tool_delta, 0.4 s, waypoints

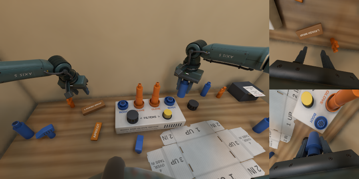R 248 389 452, 2 100 0, -78 1 63, 39. L -277 411 453, 0 94 34, -100 0 0, 47. Base. Head -8 41. Camera 543, 0 66 76, 100 0 0

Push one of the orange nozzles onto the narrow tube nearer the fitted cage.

R536538508500501500494 L490586515493500483500 B500500500
